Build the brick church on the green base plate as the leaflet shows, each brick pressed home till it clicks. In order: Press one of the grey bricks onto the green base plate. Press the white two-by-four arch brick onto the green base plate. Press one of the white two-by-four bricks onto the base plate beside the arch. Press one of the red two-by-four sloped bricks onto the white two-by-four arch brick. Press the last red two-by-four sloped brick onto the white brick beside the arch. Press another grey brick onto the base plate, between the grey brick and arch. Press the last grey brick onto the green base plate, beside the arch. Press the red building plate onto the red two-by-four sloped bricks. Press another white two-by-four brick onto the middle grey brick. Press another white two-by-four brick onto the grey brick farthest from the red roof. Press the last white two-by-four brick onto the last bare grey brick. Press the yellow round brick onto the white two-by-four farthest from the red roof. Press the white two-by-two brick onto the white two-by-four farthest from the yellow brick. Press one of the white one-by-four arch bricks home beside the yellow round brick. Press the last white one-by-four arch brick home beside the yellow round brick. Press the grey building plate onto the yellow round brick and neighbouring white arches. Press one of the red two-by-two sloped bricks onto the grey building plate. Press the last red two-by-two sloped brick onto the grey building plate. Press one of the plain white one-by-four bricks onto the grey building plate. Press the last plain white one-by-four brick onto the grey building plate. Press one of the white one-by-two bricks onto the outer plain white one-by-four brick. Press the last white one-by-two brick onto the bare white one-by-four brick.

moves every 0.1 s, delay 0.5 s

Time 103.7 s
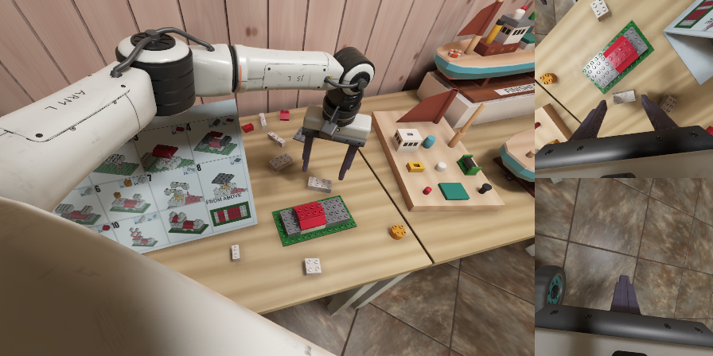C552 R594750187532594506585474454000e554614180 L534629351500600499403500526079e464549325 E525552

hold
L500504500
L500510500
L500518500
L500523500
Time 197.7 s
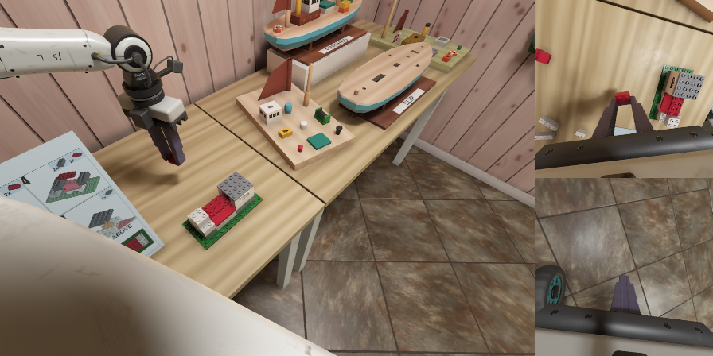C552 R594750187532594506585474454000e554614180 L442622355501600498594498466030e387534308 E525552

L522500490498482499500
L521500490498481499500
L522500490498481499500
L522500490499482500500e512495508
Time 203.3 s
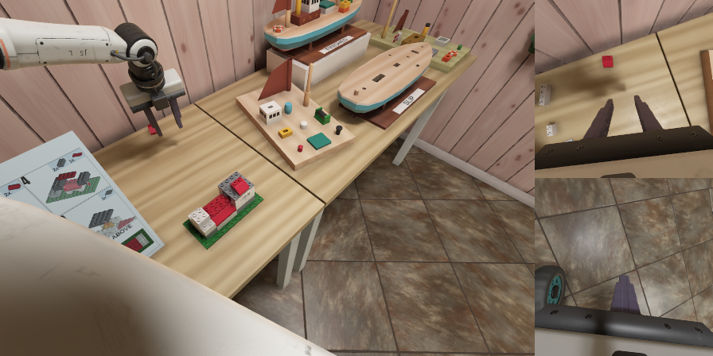C552 R594750187532594506585474454000e554614180 L423627393488596525585497553048e396536316 E525552

L490506511502501502500
L496503505
L499501502501500500500
hold
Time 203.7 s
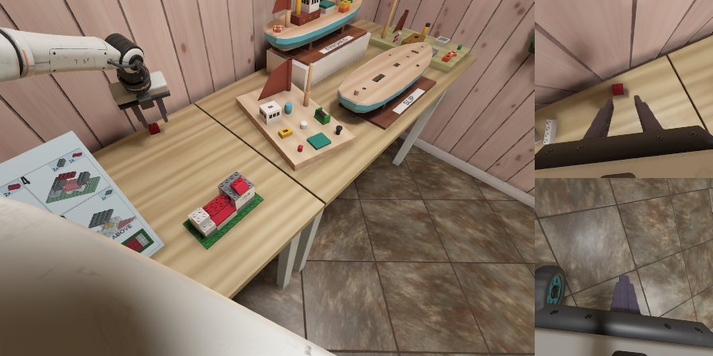C552 R595750187532594506585474454000e554614180 L410632406483593533588499548048e400540318 E525552

hold
L500503499
L499508498
L499513498
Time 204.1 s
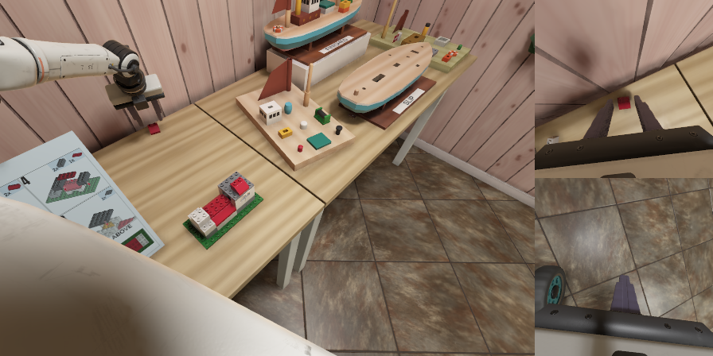C552 R595750187532594506585474454000e554614180 L404635411481592536589500546048e403543320 E525552

L500516499
L501513499
L500509499500500500460
L499504500500500500460
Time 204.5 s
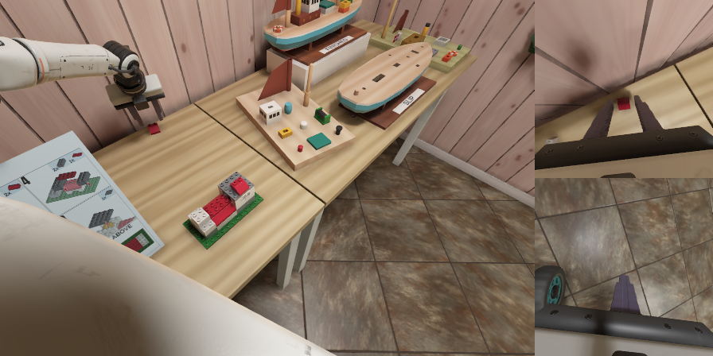C552 R594750187532594506585474454000e554614180 L404636411481591536589500546048e403544320 E525552

L500502500500500500460
hold
L500501500500500500466
hold
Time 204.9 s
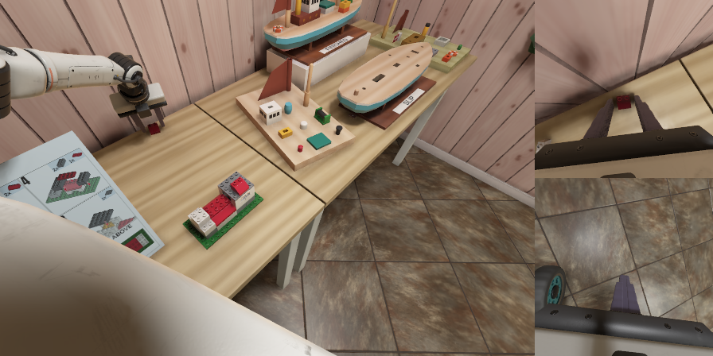C552 R594750187532594506585474454000e554614180 L404642410481591536589500546048e404546320 E525552

hold
hold
hold
hold
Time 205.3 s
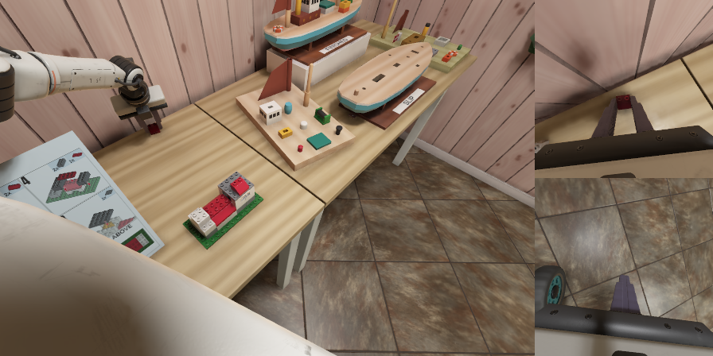C552 R594750187532594506585474454000e554614180 L403643411481591536589500546030e405547320 E525552

L500495500
L500487500
L502474499499502500500
L504465496498504501500
L509471491496509502500
L513483487494514502500e493487496
L515492486493516502500
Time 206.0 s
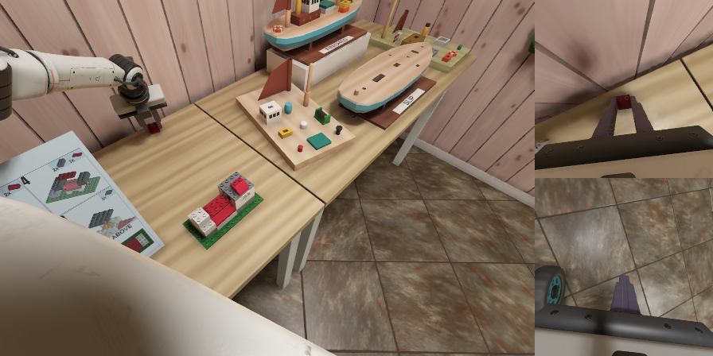C552 R595750187532594506585474454000e554614180 L404641411481591536589500546030e404546320 E525552

L516496485493517502500
L516498486493517502500
L516498485493517502500
L516498485493517502500
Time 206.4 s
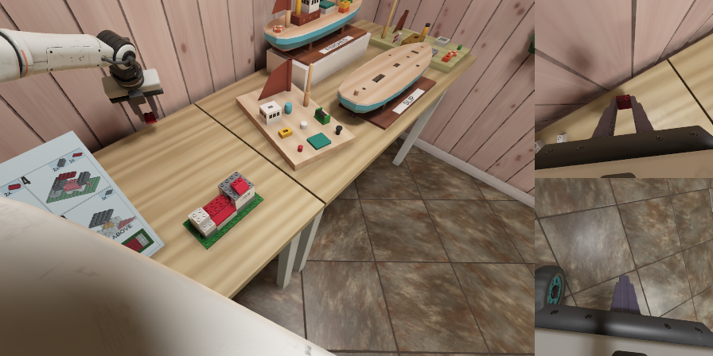C552 R595750187532594506585474454000e554614180 L407629407484593533594505533030e399539317 E525552

L516498486494517501500
L516497486494517501500
L516497485494517501500
L516497485494517500500
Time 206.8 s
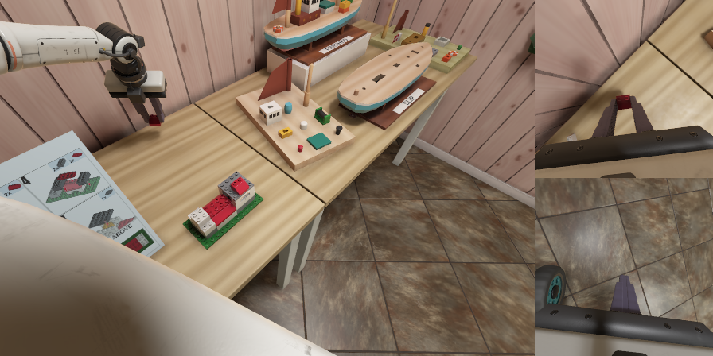C552 R594750187532594506585474454000e554614180 L414627400489596527599510506030e397537316 E525552

L516497485495517500500
L516496485495518499500
L516496485495518499500
L516496486495517499500
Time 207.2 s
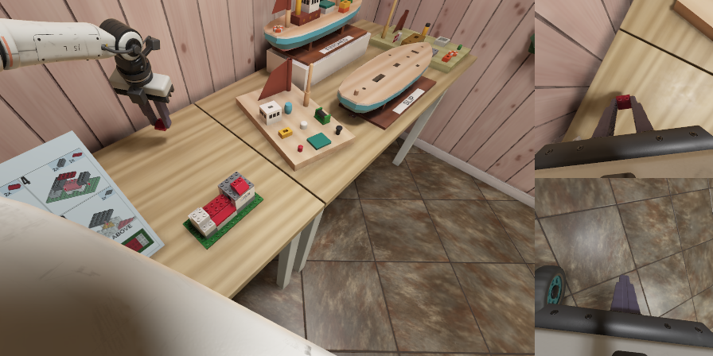C552 R594750187532594506585474454000e554614180 L422626394493598521597512479030e396536315 E525552

L516496486496517499500
L516495485496518499500
L516495485496518499500e501495500
L516495485496517498500
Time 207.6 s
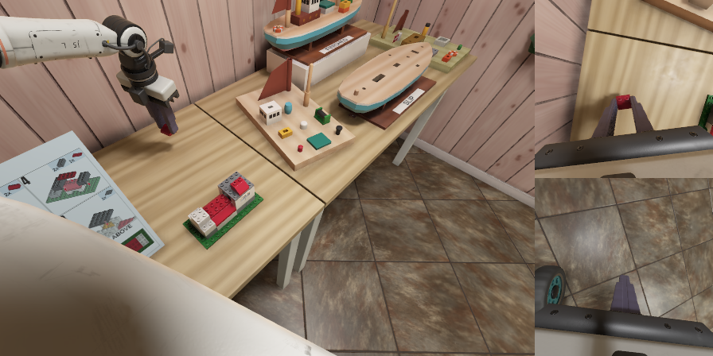C552 R595750187532594506585474454000e554614180 L429624387498599514587508452030e395536315 E525552

L516495485496517497500
L516495485496518497500
L516495485497518498500
L516495485497518497500
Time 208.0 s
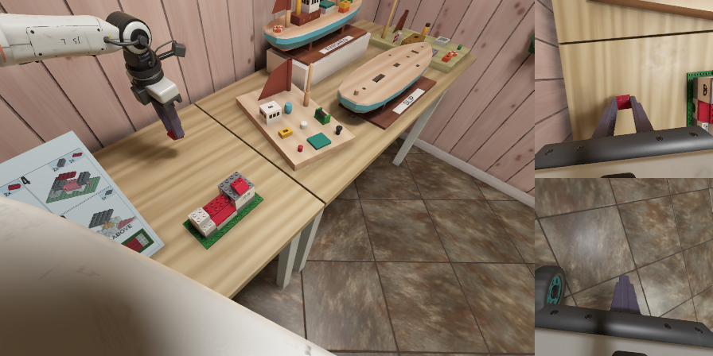C552 R595750187532594506585474454000e554614180 L436622381503600508571504430030e395534314 E525552

L516496485497518496500
L516497486497517496500
L516496486498517496500
L516496485498517496500
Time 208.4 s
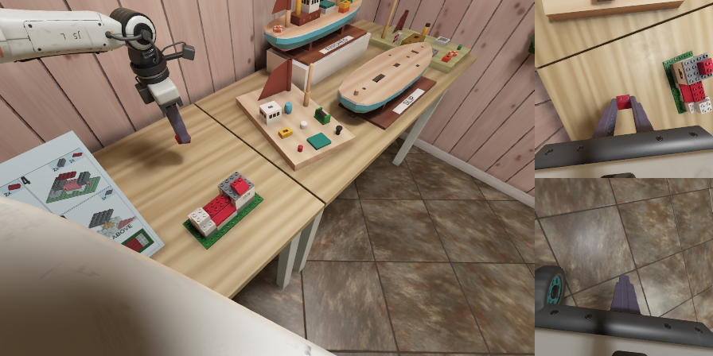C552 R595750187532594506585474454000e554614180 L443620374508600501549497413030e395534314 E525552

L515497485498517496500
L516498485498518495500
L516498485499518495500
L516498485499517495500
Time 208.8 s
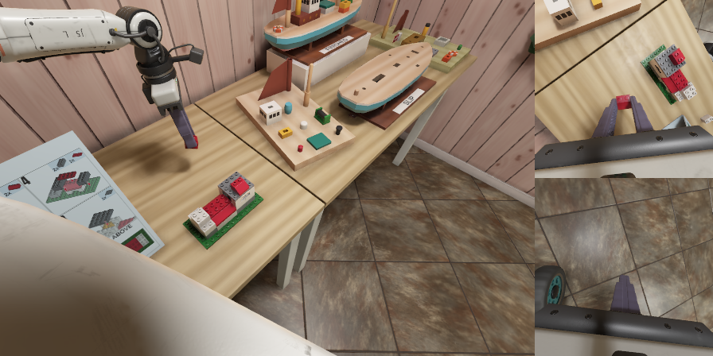C552 R594750187532594506585474454000e554614180 L450618367513599495523492403030e395534314 E525552

L516499486499517494500e503498502
L516500486499517494500
L516500486499517494500
L515501485500517493500
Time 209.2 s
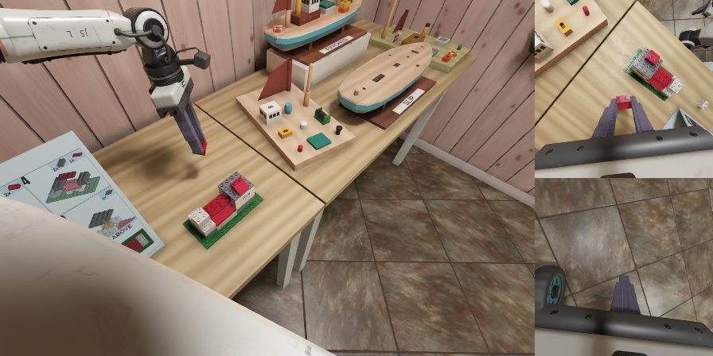C552 R594750187532594506585474454000e554614180 L457617361517598488495489401030e395535315 E525552

L516501485500517493500
L516501485500516493500
L515501486500516493500
L514500487500515493500
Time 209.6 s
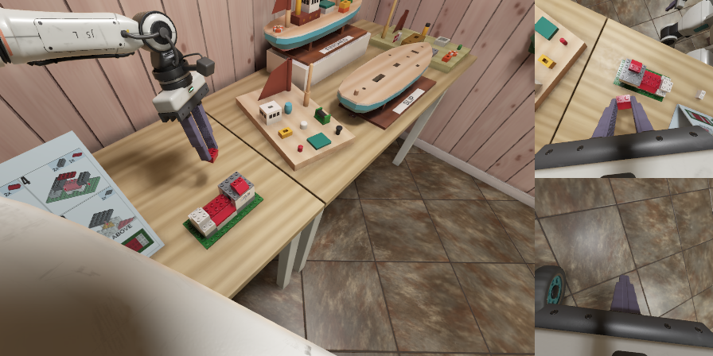C552 R594750187532594506585474454000e554614180 L465617354522596482468489406030e397535316 E525552

L512501488500513494500
L509501492501509495500
L506500495501505497500
L502500498500502499500
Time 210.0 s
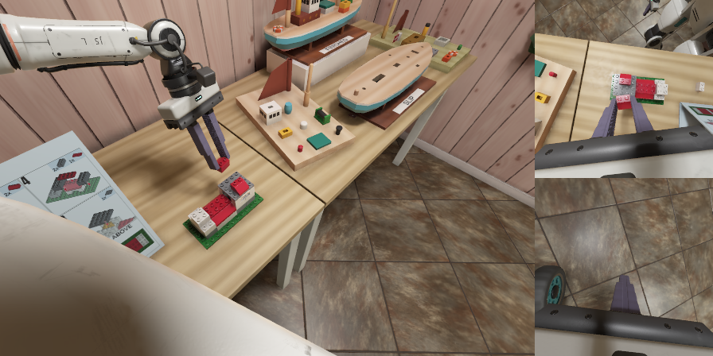C552 R594750187532594506585474454000e554614180 L471617348527593476444495417030e398537316 E525552

hold
hold
hold
L499506501
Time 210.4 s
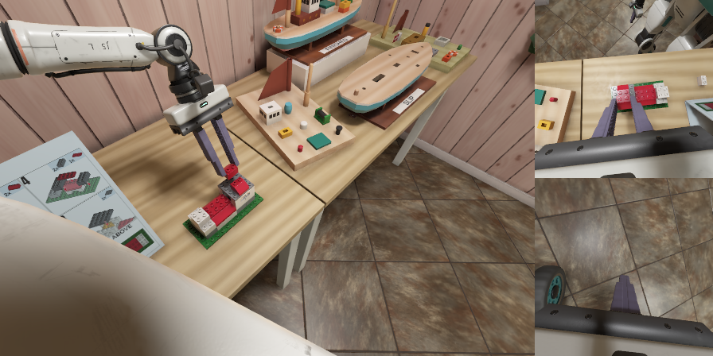C552 R595750187532594506585474454000e554614180 L476617344530591472432500426030e398538317 E525552

L499512501500501501500
L500515500
L501516500
L500513500
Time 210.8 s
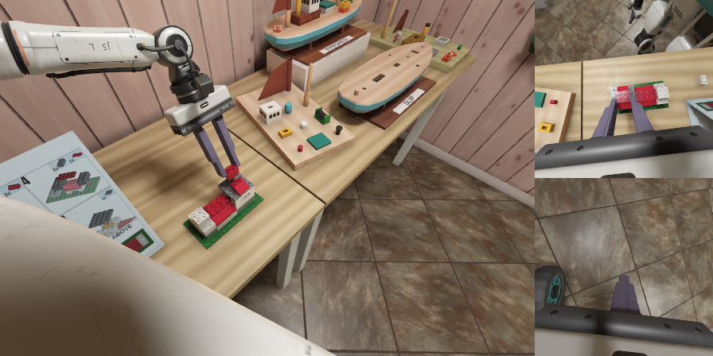C552 R595750187532594506585474454000e554614180 L476617343530591472432500427030e398538317 E525552

L500509500
L500508499501500500500
L501510499501500501500
L500509499
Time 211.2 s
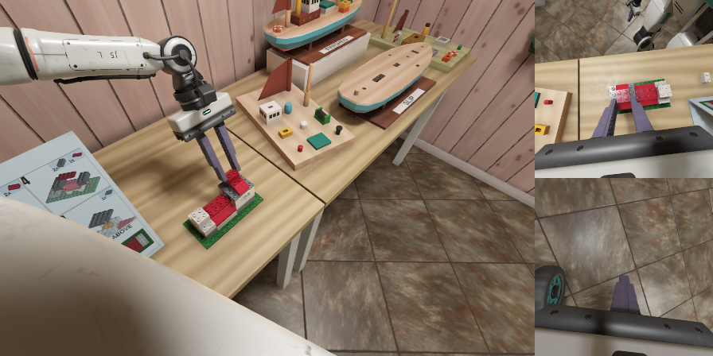C552 R594750187532594506585474454000e554614180 L476623344529591471431499427030e400539318 E525552

L499509499501500501510
L498506500500500501500
L498503500499500500500
L498502500
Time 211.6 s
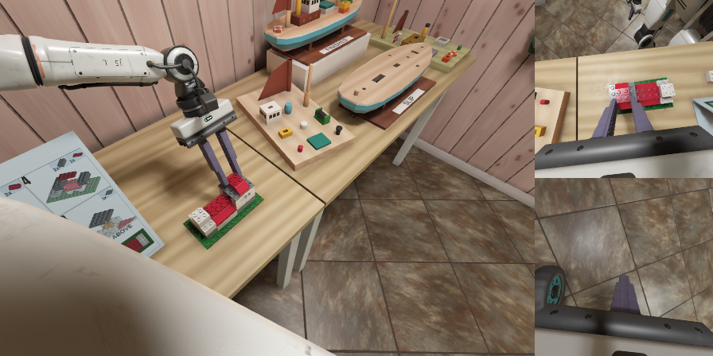C552 R595750187532594506585474454000e554614180 L476626344529592472431500427030e400541318 E525552

hold
hold
hold
hold
L500493500e499494500
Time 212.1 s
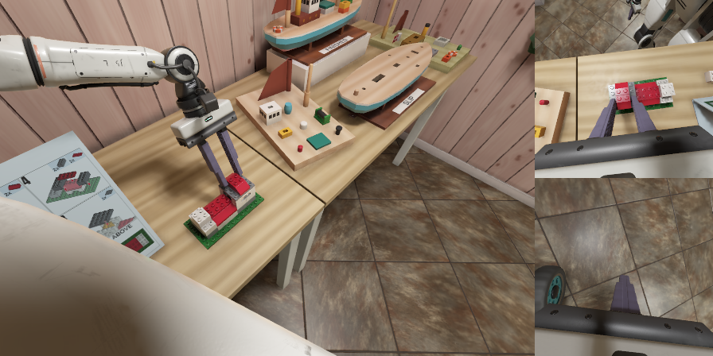C552 R595750187532594506585474454000e554614180 L476626344529591471431499427040e400541318 E525552

L499486500500499500500
L492478501500496502500
L482474503499493504539
L471483504499489506500
L462497505499485508500
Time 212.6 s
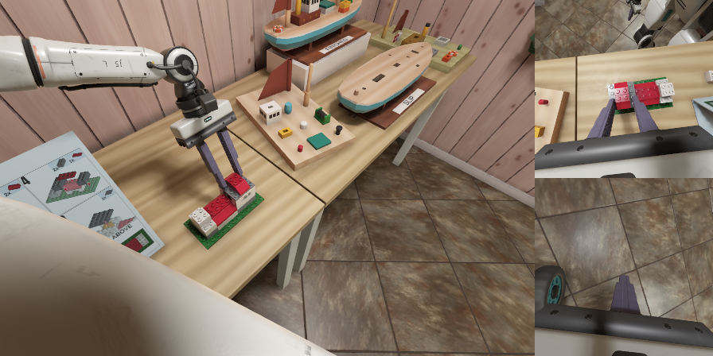C552 R595750187532594506585474454000e554614180 L476625344529591472431499427040e400540318 E525552

L458505506499483508500
L458508506499483508500
L458508506499483508500
L458507506499483508500
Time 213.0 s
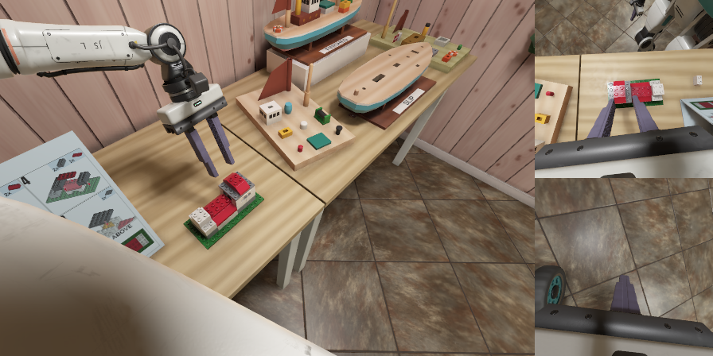C552 R594750187532594506585474454000e554614180 L468616345527593474440495420049e394537314 E525552

L458506505500483508500
L458506505500482508500
L458505506500482508500
L458504506501483507500
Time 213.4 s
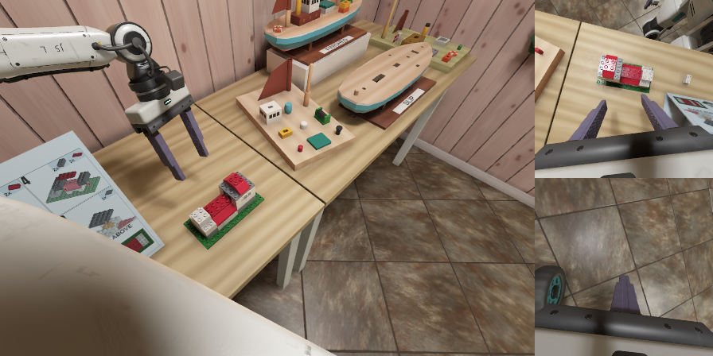C552 R594750187532594506585474454000e554614180 L449619347522595479464488407079e386538307 E525552

L458504506501483507500
L458504506501482507500
L458504506502482506500
L458505506502482506500
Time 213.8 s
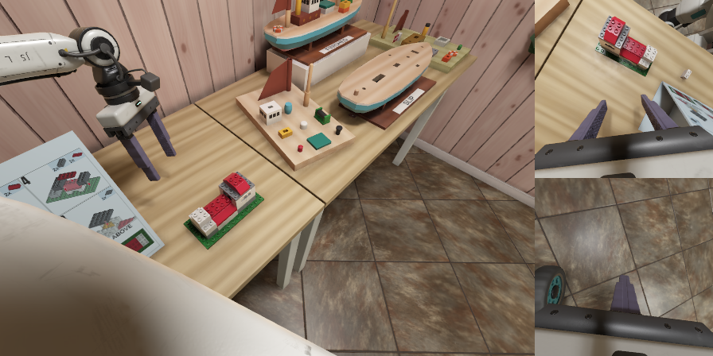C552 R595750187532594506585474454000e554614180 L430621350515598484493485401079e379539299 E525552

L458506506502482506500
L458506507503482506500
L458507506503482506500
L458509506503482505500
